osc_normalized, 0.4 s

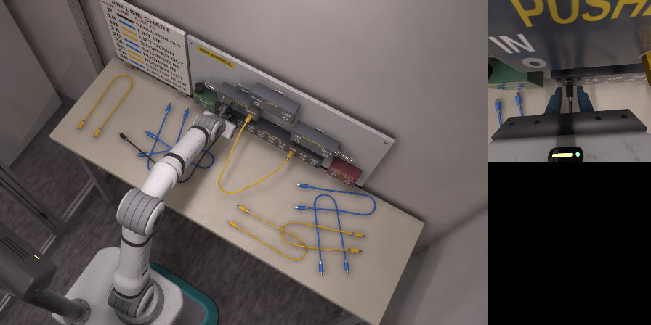R 692 60 981, 58 2 -81, 4 -100 0, 28. Base. Camera 12 -357 2536, 35 17 -92, 53 -85 4

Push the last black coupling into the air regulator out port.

[-0.228, 0.139, 0.425, 0.002, 0.021, 0.191, 0.48, 0.000, 0.000, 0.000]
